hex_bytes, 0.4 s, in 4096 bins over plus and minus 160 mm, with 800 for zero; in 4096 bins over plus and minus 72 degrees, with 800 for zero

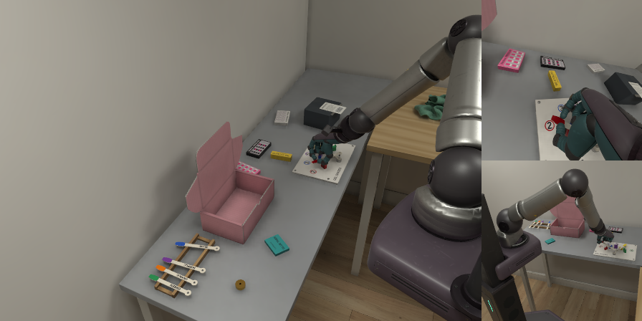R 215 797 1059, -21 97 -12, -48 0 88, 3, tips 17 33 107, 19 57 108, 7 45 63, -11 43 56, -22 42 51. Base. Camera 840, -3 59 81, 100 5 0

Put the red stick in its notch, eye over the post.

7FC805840800800800FFF800800800800800800800800800800800800800800800800800800
